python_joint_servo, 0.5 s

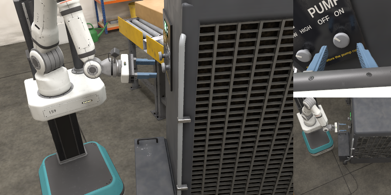R joints -27 17 145 134 71 33, 402 345 1030, 33 94 -12, 87 -35 -34, 58. Torso joints 459. Camera 1237 -54 1487, -77 34 -54, 43 90 -5
arm.servo_j([-0.470, 0.302, 2.538, 2.331, 1.234, 0.572])
arm.gripper.move(0.058)
torso.move(0.459)

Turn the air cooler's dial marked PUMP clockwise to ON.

arm.servo_j([-0.536, 0.335, 2.470, 2.390, 1.202, 0.587])
